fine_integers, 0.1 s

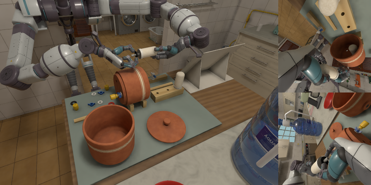R 693 269 287, 4 100 5, 80 0 -61, 16, tips 25 32 134, 26 82 135, 9 55 80. L 703 378 288, -14 -98 11, 65 -1 76, 41, tips 22 -28 153, 30 -88 154, 5 -90 154. Base. Camera 1372 -52 656, -68 35 -64, 44 90 2
69348,26901,28652,-14166,-6683,-7611,1564,2497,3244,13384,2571,8153,13537,879,5542,8032,70264,37794,28766,14372,4120,-6865,4087,2153,-2772,15291,2968,-8806,15440,536,-8992,15449,0,0,0

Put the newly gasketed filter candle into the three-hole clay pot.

69249,26916,28654,-14162,-6682,-7612,1301,2497,3344,13384,2571,8053,13538,879,5544,8022,70250,37787,28808,14354,4113,-6868,2552,2358,-5294,14677,2913,-7197,15040,563,-7998,15157,-15,-4,0
